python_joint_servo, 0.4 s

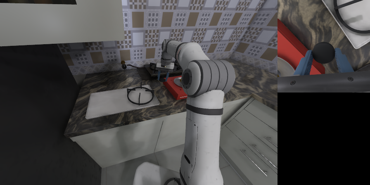R joints -16 27 69 0 84 19, 625 166 121, 0 0 -100, 4 100 0, 46. Torso joints 327. Camera 6 173 479, 74 21 -64, 27 -96 0
arm.servo_j([-0.284, 0.475, 1.203, 0.005, 1.463, 0.326])
arm.gripper.move(0.046)
torso.move(0.327)

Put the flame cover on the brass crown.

arm.servo_j([-0.123, 0.544, 1.055, 0.005, 1.543, 0.156])
arm.gripper.move(0.036)
